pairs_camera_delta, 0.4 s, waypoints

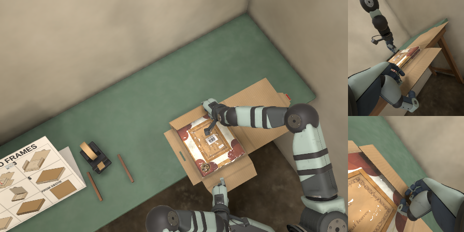R 142 -10 1365, 6 34 94, -48 -81 33, 3, tips 14 30 91, 15 55 91, 6 36 61, -8 34 55. L 196 286 1284, 26 1 97, 18 98 -6, 28, tips 12 -11 90, 13 -68 91, 6 -36 62, -8 -34 55. Base. Camera 2099, -6 -35 -93

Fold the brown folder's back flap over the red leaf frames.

R: position x=+6 y=+21 z=-19 rotation rx=-3.4 ry=-4.2 rz=-6.7 grip=+26 thumb thumb_x=-2 thumb_y=-19 thumb_z=+0 index index_x=-2 index_y=+15 index_z=-1 middle middle_x=+0 middle_y=+0 middle_z=+0 ring ring_x=+0 ring_y=+0 ring_z=+0 | L: position x=+0 y=+1 z=+5 rotation rx=+0.6 ry=-0.1 rz=+0.5 grip=+1 thumb thumb_x=-1 thumb_y=+0 thumb_z=+0 index index_x=+0 index_y=+0 index_z=+0 middle middle_x=+0 middle_y=-1 middle_z=-1 ring ring_x=+0 ring_y=+0 ring_z=-1 | base forward=+0 left=+0 turn_left=+0.0
